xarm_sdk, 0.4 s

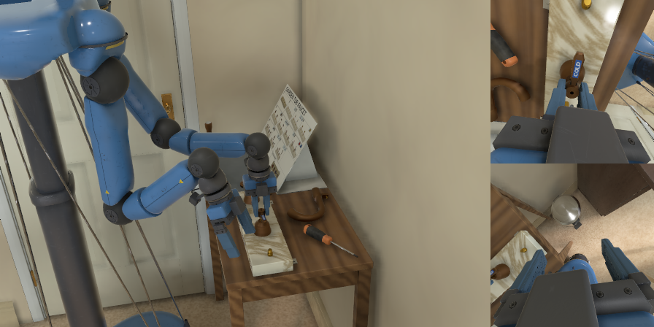R 330 -426 219, 29 -24 -93, -64 -77 0, 94. L 468 -167 117, 0 -1 -100, -99 15 0, 23. Base. Camera 52 -1477 1009, 24 85 -47, 95 -30 -6
right.set_servo_cartesian([330.4, -426.0, 219.3, -179.9, -22.1, -39.8])
right.set_gripper_position(850)
left.set_servo_cartesian([468.3, -167.4, 116.8, -179.7, -0.3, -98.4])
left.set_gripper_position(212)
base.move(0.0, 0.0, 0.0)

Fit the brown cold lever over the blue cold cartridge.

right.set_servo_cartesian([330.2, -425.9, 219.4, -179.9, -22.1, -39.8])
left.set_servo_cartesian([468.8, -165.6, 112.7, -179.8, -4.0, -98.4])
left.set_gripper_position(0)
base.move(0.1, 0.0, 0.0)
